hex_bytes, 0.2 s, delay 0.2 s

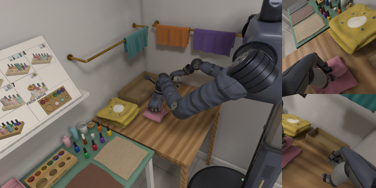R 158 741 1120, -23 97 -5, -82 -17 55, 32, tips 15 23 124, 21 70 125, 4 71 125, -13 71 121, -27 73 109. L 20 796 964, 6 92 39, 57 -35 74, 0, tips 17 -34 125, 21 -50 126, 4 -49 125, -13 -47 122, -28 -49 109. Base. Camera 858, -5 58 82, 100 8 0

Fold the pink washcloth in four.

800800800800800800AA08008008008008008008008008008008008008008008007EF81785F7DE807801FFF800800800800800800800800800800800800800800800800800800
